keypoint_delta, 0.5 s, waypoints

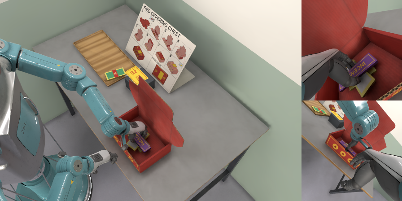R -198 1041 393, 0 100 0, 78 0 63, 60, tips 15 9 124, 21 84 126, 4 84 125. L -66 1129 564, 0 100 0, -80 0 -59, 36, tips 15 -20 124, 21 -71 125, 4 -71 126. Base. Camera 1173, -1 83 56, 100 1 0

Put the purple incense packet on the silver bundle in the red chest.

R500499500497501498504501503t500500500i500500500m500500500 L501501499487499492508500509t500507500i500492500m500492500 B500500500
